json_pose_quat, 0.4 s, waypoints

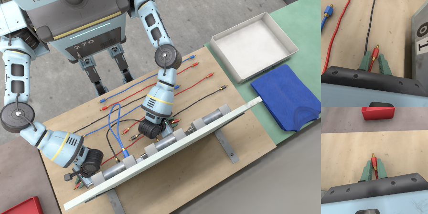R 636 -354 868, 19 -64 -74, -96 -28 -1, 15. L 580 177 866, -2 67 -74, 100 3 0, 25. Base. Camera 744 -18 1853, -26 17 -95, 47 88 3
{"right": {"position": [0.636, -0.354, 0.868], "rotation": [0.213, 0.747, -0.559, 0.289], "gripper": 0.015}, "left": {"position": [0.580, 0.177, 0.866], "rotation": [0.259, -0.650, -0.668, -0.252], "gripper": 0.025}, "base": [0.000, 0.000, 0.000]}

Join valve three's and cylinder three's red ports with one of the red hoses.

{"right": {"gripper": 0.000}, "left": {"position": [0.580, 0.189, 0.864], "rotation": [0.261, -0.649, -0.669, -0.252]}}
